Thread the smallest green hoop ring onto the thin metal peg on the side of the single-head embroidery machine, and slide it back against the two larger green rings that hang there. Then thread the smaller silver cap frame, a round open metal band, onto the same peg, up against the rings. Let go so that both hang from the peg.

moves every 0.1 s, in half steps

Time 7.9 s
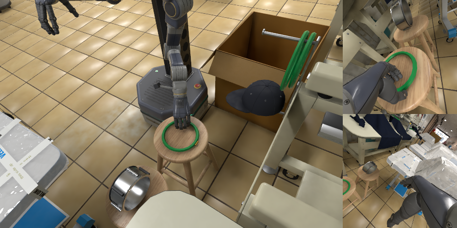C551 R399583433512599493464498407096t515488623i521606624m504606625r487607622l472604602e355578504 L486705403495600500500500600036t515479625i521428625m504428625r488428622l473426609e482674504

Lt500494500i500504500m500505500r500505500l500505500
hold
Lt500494500i500504500m500505500r500505500l500505500
Lt500495500i500504500m500505500r500505500l500505500
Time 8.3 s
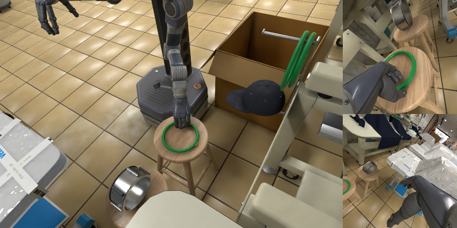C551 R399583433512599493464498407096t515488623i521606624m504606625r487607622l472604602e355578504 L486705403495600500500500600025t515473625i521432625m504433625r488433622l472431609e482674504

Lt500495500i500504500m500505500r500505500l500505500
Lt500495500i500504500m500505500r500505500l500505500
Lt500494500i500504500m500505500r500505500l500505500
Lt500496499i500504500m500505500r500501500l500505500
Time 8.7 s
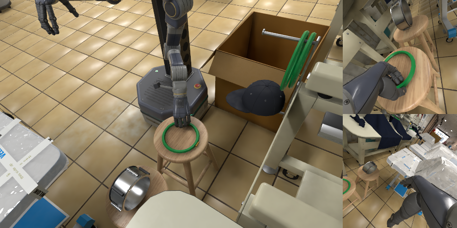C551 R399582433512599493464498407096t515488623i521606624m504606625r487607622l472604602e355578504 L486705403495600500500500600016t515470625i521437625m504439625r487438622l472437609e482674504

Lt500499499i500504500m500505500l500505500
Li500504500m500505500l500505500
Li500499500m500505500l500505500
Lt500495499i500501500m500500499r500501500l500503500
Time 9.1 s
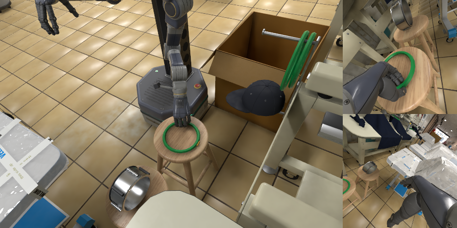C551 R399583433512599493464498407096t515488623i521606624m504606625r487607622l472604602e355578504 L486705403495600500500500600014t515471625i521439625m504444626r488438622l472444609e482674504

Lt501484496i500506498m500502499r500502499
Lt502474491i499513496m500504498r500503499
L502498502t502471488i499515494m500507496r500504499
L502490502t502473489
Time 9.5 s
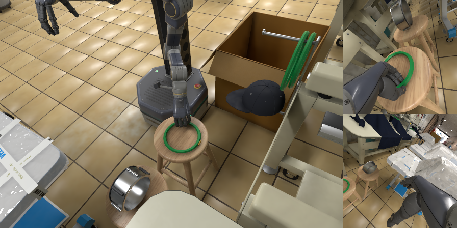C551 R399583433512599493464498407096t515488623i521606624m504606625r487607622l472604602e355578504 L486705403495600500500500600010t516467624i520439625m504443625r487439621l472444609e482674504

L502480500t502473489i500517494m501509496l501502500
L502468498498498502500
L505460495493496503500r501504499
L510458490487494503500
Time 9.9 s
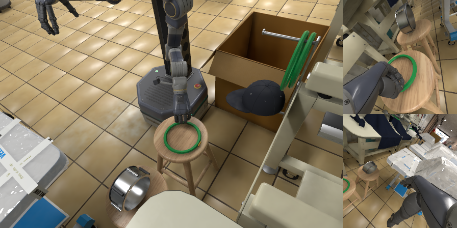C551 R399582433512599493464498407096t515488623i521606624m504606625r487607622l472604602e355578504 L486698402494600496498504600000t516454620i521446624m505449623r488442621l473446609e484675502

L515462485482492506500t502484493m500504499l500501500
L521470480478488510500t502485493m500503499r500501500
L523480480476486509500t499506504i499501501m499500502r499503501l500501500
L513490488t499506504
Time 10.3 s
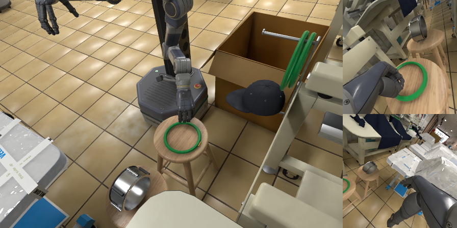C551 R399582433512599493464498407096t515488623i521606624m504606625r487607622l472604602e355578504 L490692398489597480489519598000t515456622i521445625m504449624r488445621l473447609e480674505

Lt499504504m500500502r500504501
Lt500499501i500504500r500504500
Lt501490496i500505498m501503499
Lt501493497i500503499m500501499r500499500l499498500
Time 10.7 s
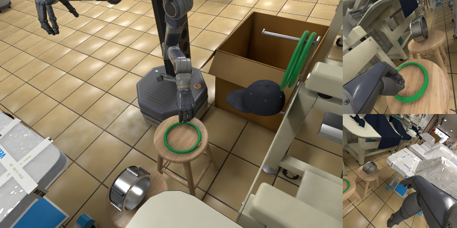C551 R399583433512599493464498407096t515488623i521606624m504606625r487607622l472604602e355578504 L490692397489597480489519598000t515457624i521447625m504450625r487449622l473447609e480674505

L500502502502502498500t500505499i500493500m500491500r500491501l498491501
L497506503507504497500t500518501i500484501m500483501r500483501l499487501
L494512507511506496500t500521501i500486500m500481500r500481500l500483500
L494514509515508495500i500487500m500486500r500488499
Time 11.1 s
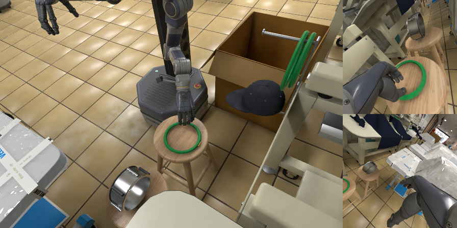C551 R399583433512599493464498407096t515488623i521606624m504606625r487607622l472604602e355578504 L490694399491599487493513599026t515474624i521433626m504432625r487431622l472431610e482675503

L494514509515508495500r500494499l501493499
L494516507515508495500l501496499
L492518507513508495500i500499500
L494520507509506496500
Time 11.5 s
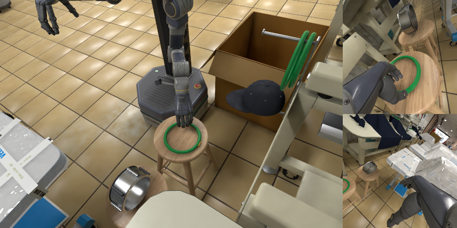C551 R399583433512599493464498407096t515488623i521606624m504606625r487607622l472604602e355578504 L488698400494600498499502600035t515478624i521428626m504428625r487428622l473425609e487676499

L499520506507504497500
L500518502
L500512500
L500506502
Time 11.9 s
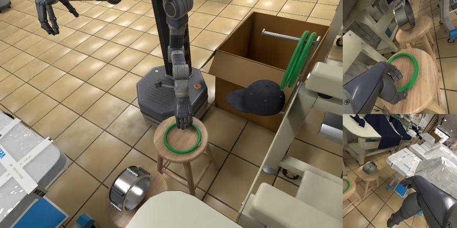C551 R399583433512599493464498407096t515488623i521606624m504606625r487607622l472604602e355578504 L488702401495600500500500600036t515478624i521428626m504428625r487428622l473425609e487676499

hold
hold
hold
L502502500
L502506500
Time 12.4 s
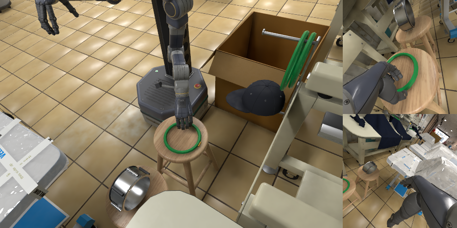C551 R399583433512599493464498407096t515488623i521606624m504606625r487607622l472604602e355578504 L488703401495600500500500600036t515478624i521428626m504428625r487428622l473425609e487676500

L500508502
L500508502
L500508500
L500508500
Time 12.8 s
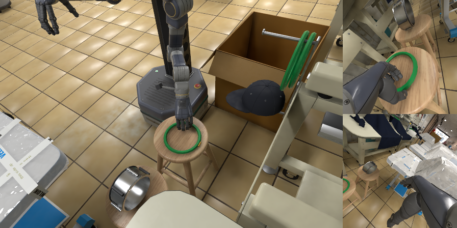C551 R399583433512599493464498407096t515488623i521606624m504606625r487607622l472604602e355578504 L488704401495600500500500600036t515478624i521428626m504428625r487428622l473425609e486676500

L500508502
L500508502
L500508502
L502510502
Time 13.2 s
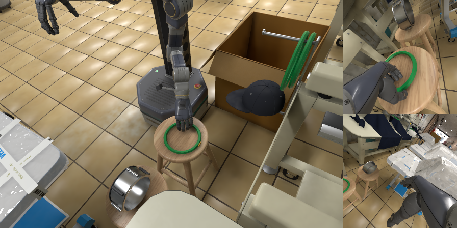C551 R399582433512599493464498407096t515488623i521606624m504606625r487607622l472604602e355578504 L488705401495600499500501600035t515478624i521428626m504428625r487428622l473425609e486676501

L500500500
hold
L500500502
hold
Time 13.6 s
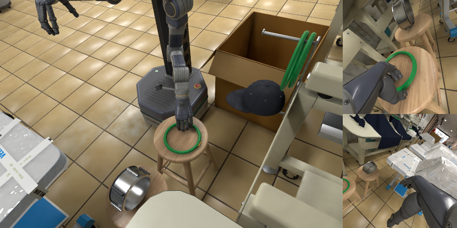C551 R399583433512599493464498407096t515488623i521606624m504606625r487607622l472604602e355578504 L488705401495600500500500600036t515478624i521428626m504428625r487428622l473425609e486676501

L502500502
hold
Lt500495500i500506500m500505500r500505500l500505500
hold
Lt500495500i500506500m500505500r500505500l500505500
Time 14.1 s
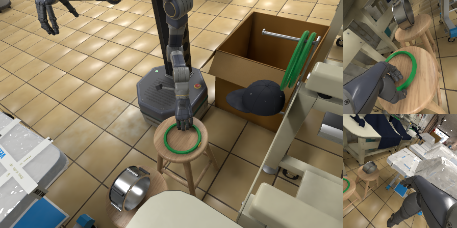C551 R399583433512599493464498407096t515488623i521606624m504606625r487607622l472604602e355578504 L488705401495600500500500600029t515475624i521432626m504431625r487431622l473429609e486676501

Lt500496500i500506500m500505500r500505500l500505500
Lt500496500i500506500m500505500r500505500l500505500
Lt500496500i500506500r500505500l500505500
Lt500496500i500506500m500504500r500505500l500505500
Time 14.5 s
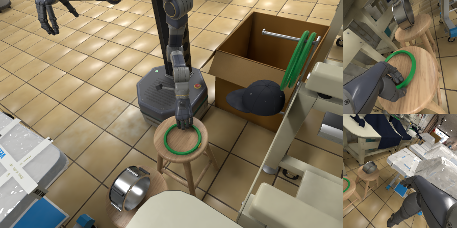C551 R399582433512599493464498407096t515488623i521606624m504606625r487607622l472604602e355578504 L488705401495600500500500600019t515471625i521439626m504436625r487437622l472435609e486676501

Lt499500500i500506500m500504500r500501500l500505500
Li500501499m500504500r500499500l500505500
Lt500500499i500500499m500505500l500505500
Lm500505500l500505500
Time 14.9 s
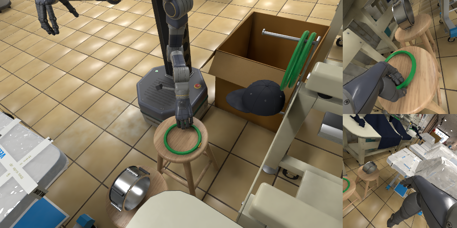C551 R399583433512599493464498407096t515488623i521606624m504606625r487607622l472604602e355578504 L488705401495600500500500600016t515472625i521441626m504441625r487437622l472441609e486676501

Lm500505500l500505500
Lm500505500l500505500
Lt500490498i500504499m500501499r500502499l500501500
Lt501479494i499509497m500503498r500503499
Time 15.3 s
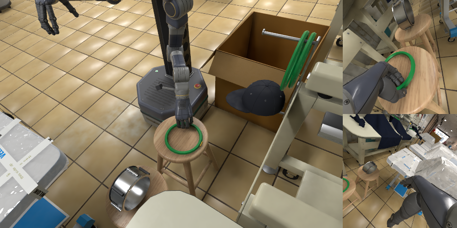C551 R399583433512599493464498407096t515488623i521606624m504606625r487607622l472604602e355578504 L488705401495600500500500600015t515473624i521441625m504445626r487437622l472446609e486676501

Lt503470490i499514495m500505497r501504499l500499500
Li499514494m500507496l500501500
Lt502473490i499516494m501509496l500503500
Lm501509496r500502499
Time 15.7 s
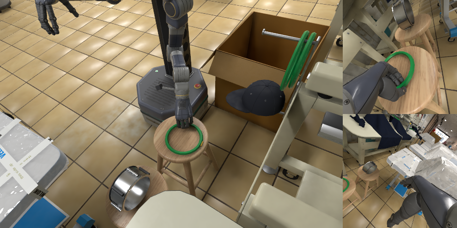C551 R399582433512599493464498407096t515488623i521606624m504606625r487607622l472604602e355578504 L488705401495600500500500600012t516469624i521441625m504444625r488440621l472445609e486676501

hold
hold
L500492502
L500480502
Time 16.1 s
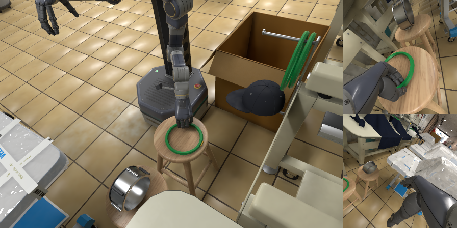C551 R399583433512599493464498407096t515488623i521606624m504606625r487607622l472604602e355578504 L488704401495600500500500600011t516469624i520441626m504444625r488441620l472447609e486676501

L502466500t500476491i500515494m500508496r500500501
L502456500t500481494i500513496m500507497l500499500
L500460500t500482494
L500472500t500480493i499513495m500508496r500503499
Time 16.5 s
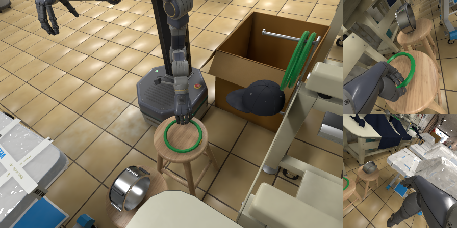C551 R399582433512599493464498407096t515488623i521606624m504606625r487607622l472604602e355578504 L488696401495600500500500600012t515469624i521441626m504443626r488439622l473446609e490677498

Lt501477492i499515494m500509495
Lt501475490i499516493m501510495r500504499
L500498502t502473490i499517493
hold
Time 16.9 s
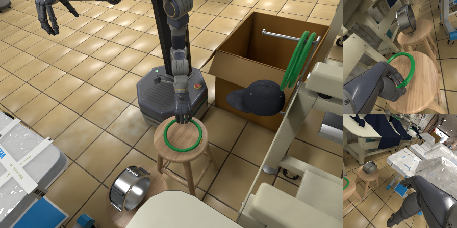C551 R399583433512599493464498407096t515488623i521606624m504606625r487607622l472604602e355578504 L488696401495600500500500600011t515469624i520441626m504444626r488440622l473446609e491677497

L502498500
L504496499496498501500
L507494495493496503500
L510492492489494504500
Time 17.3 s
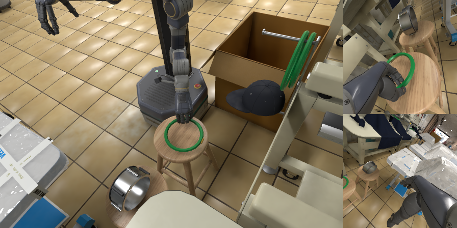C551 R399583433512599493464498407096t515488623i521606624m504606625r487607622l472604602e355578504 L489695400494600497498503600011t515469624i520441626m505444626r488441622l473446609e490677498

L515490489482492506500
L519486486478488508500
L525482481474486509500
L526480481470484508500
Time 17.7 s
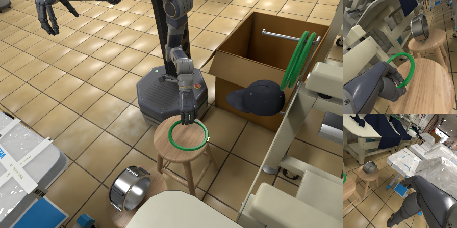C551 R399583433512599493464498407096t515488623i521606624m504606625r487607622l472604602e355578504 L493692395489597479489520597011t515469624i520441626m505444626r488441622l473446609e484675502

L530478484468482506500e456482525
L532474486468482506500e458482524
L532472486469482504500
L533472491469480502500
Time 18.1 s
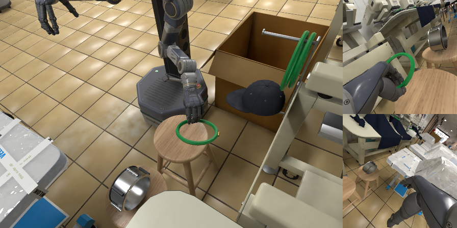C551 R399583433512599493464498407096t515488623i521606624m504606625r487607622l472604602e355578504 L500686391490589455475541587011t515469624i520441626m505444626r488441622l473446609e476672507

L532470494469478502500
L529466496469478502500t501474490r500504499
L529462496471478500500
L527460500472478498500
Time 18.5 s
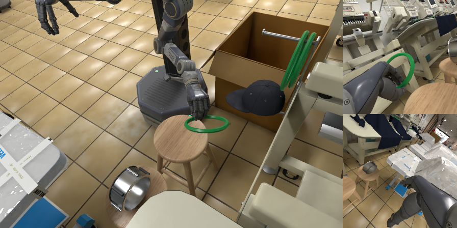C551 R399583433512599493464498407096t515488623i521606624m504606625r487607622l472604602e355578504 L507678389499577436461559571011t515469624i520441626m505444625r487441622l473446609e470668511

L526460501470478498500
L523460505469478500500
L523458507471478500500
L522456511471476500500
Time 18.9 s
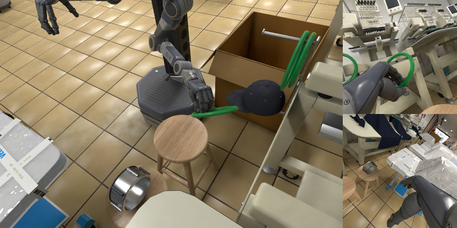C551 R399583433512599493464498407096t515488623i521606624m504606625r487607622l472604602e355578504 L513668390512561422451572549011t515469624i520441626m505444625r487441622l473446609e465664514

L522456513471476500500
L519456514471476500500
L519456516471476502500
L518458520471476502500
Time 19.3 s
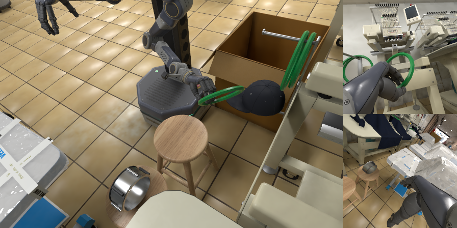C551 R399583433512599493464498407096t515488623i521606624m504606625r487607622l472604602e355578504 L517658393527543414444580522011t515469624i520441626m505444625r487441622l473446609e457660513

L520458523473476502500
L519460525472476504500e483490492
L519462526474476505500e493496496
L521466527474476505500e497500495
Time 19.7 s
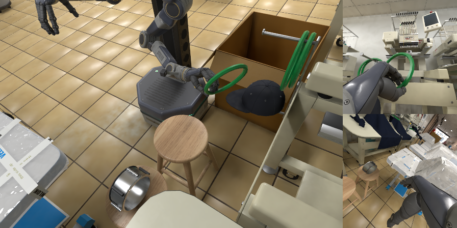C551 R399583433512599493464498407096t515488623i521606624m504606625r487607622l472604602e355578504 L522649398542527413440580496011t515469624i520441626m505444625r487441622l473446609e453657512

L522466529474474507500t500474490r501504498e500502492
L524468530476474507500e502506490
L526472530478474508500e504510489
L528474531478474508500e507514485
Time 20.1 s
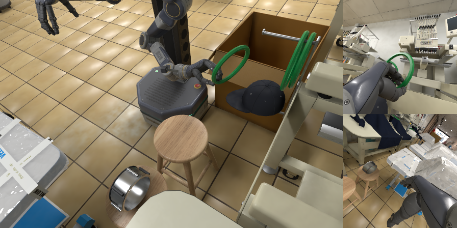C551 R399583433512599493464498407096t515488623i521606624m504606625r487607622l472604602e355578504 L528642405557514419439573469011t515469624i520441626m505445625r488442621l473446609e453658510

L532474531476474507500e510518480
L535474530478474510500e519524477
L539474529478474510500e528528473
L543472528478474510500e542538468
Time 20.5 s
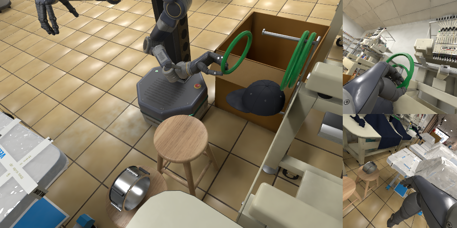C551 R399582433512599493464498407096t515488623i521606624m504606625r487607622l472604602e355578504 L536636412572505431443561446011t515469624i520441626m505445625r488442621l473446609e457663505

L548472526477474512500e573552466
L548472524477476512500r500502499e608560464
L547472520479478512500e634556457
L542476515483482511500e639544454
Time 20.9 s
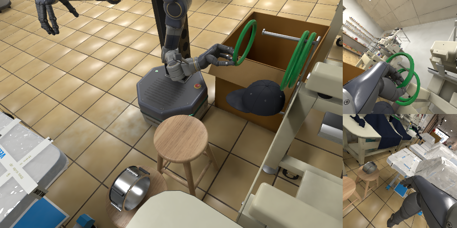C551 R399582433512599493464498407096t515488623i521606624m504606625r487607622l472604602e355578504 L547630417582501443449546427011t515469624i520441626m505445625r488442621l473446609e479675497

L534480513488486510500e630526456
L525486509492490507500
L515490507495494503500
L507494506498496502500
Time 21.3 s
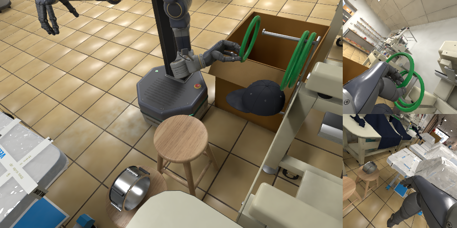C551 R399582433512599493464498407096t515488623i521606624m504606625r487607622l472604602e355578504 L552627419586502449452540422011t515469624i520441626m505445625r488442621l473446609e500678490

Lt499477492i500515494m500507496r500502499
Lt499475491i500516493m500508496
Lt499474490i500517493
hold
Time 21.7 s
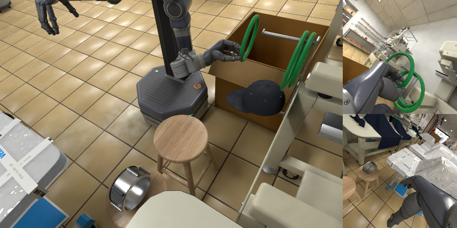C551 R399583433512599493464498407096t515488623i521606624m504606625r487607622l472604602e355578504 L552627419586502449453540421011t515469624i520442625m504445625r487442621l473446609e502678489

hold
hold
L501500504
hold
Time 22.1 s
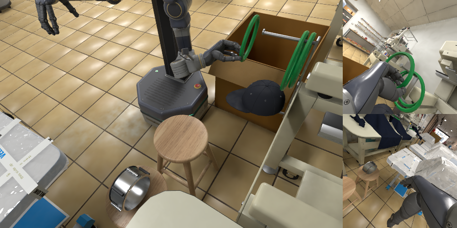C551 R399583433512599493464498407096t515488623i521606624m504606625r487607622l472604602e355578504 L552627419586502449453540421011t515469624i521442625m504445625r487441621l473446609e502678489

Lt499477491i500514494m500507496r500502500
Lt499480493i500512495m500506497r500501500
Lt499477492i500513495m500507497r500502499
L504500501500502500500i499512496
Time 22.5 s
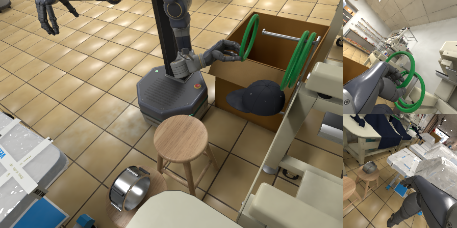C551 R399583433512599493464498407096t515488623i521606624m504606625r487607622l472604602e355578504 L552627419586502449453540421012t515470624i522442625m504445625r487441621l473446609e501678489

L510502502498506500500t499479493i499511496m500506497
L523504499498508500500t500477492i499512496m500507497
L535508489498508498500t500474490i499514494m501507496
L547508479500506498500t501473490i499515494m501508496
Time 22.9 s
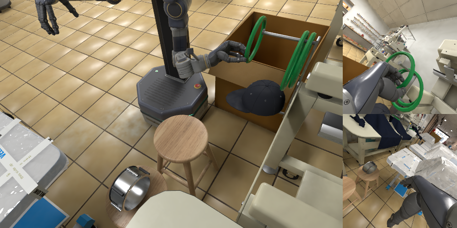C551 R399583433512599493464498407096t515488623i521606624m504606625r487607622l472604602e355578504 L558629417583501444449539424012t515470624i522442625m504445625r487441621l473446609e493678492

L556508469t500475491i499514494m501507496e558502478
L558506465500502500500t501473490i499515494m500508496e564500469
L558508467e545498469
L559512474i498514494e530498474
